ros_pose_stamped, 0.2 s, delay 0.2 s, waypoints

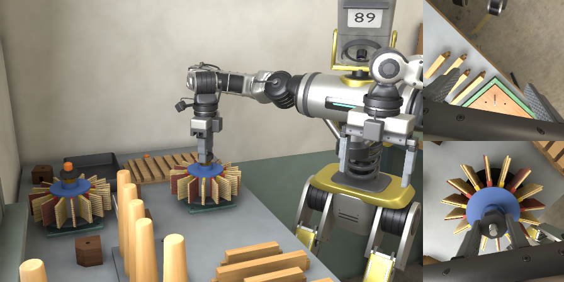R 282 -328 141, 0 0 -100, -95 -31 0, 40. L 369 164 247, 0 0 -100, 0 100 0, 110. Base. Camera 1191 406 585, -74 -58 -32, -62 79 0
right_pose: {position: {x: 0.2818, y: -0.3278, z: 0.1406}, orientation: {x: 0.810, y: -0.586, z: -0.001, w: 0.000}}
right_gripper: {position: 0.0398}
left_pose: {position: {x: 0.3692, y: 0.1637, z: 0.2469}, orientation: {x: -0.001, y: 1.000, z: 0.000, w: 0.000}}
left_gripper: {position: 0.1100}
base: {forward: 0.0000, left: 0.0000, turn_left: 0.000}

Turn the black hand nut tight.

right_pose: {position: {x: 0.2827, y: -0.3292, z: 0.1407}, orientation: {x: 0.802, y: -0.597, z: 0.000, w: 0.000}}
right_gripper: {position: 0.0518}
left_pose: {position: {x: 0.3689, y: 0.1639, z: 0.2473}, orientation: {x: -0.001, y: 1.000, z: 0.000, w: 0.000}}
base: {forward: 0.0001, left: 0.0000, turn_left: 0.000}
